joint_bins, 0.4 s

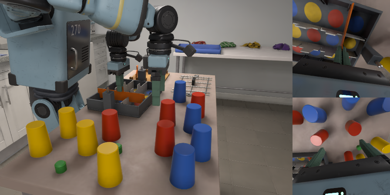R joints 110 58 -114 97 -85 76 -138, 458 -366 158, 0 0 -100, -8 -100 0, 110. L joints 99 -10 -112 95 -90 68 -90, 282 -119 82, 0 0 -100, -25 -97 0, 2. Torso joints 516. Base. Camera 483 -963 386, -10 92 -37, 99 10 -1

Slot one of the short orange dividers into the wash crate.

128 128 128 128 128 128 128 255 121 126 122 124 122 123 128 0 128 128 128 128
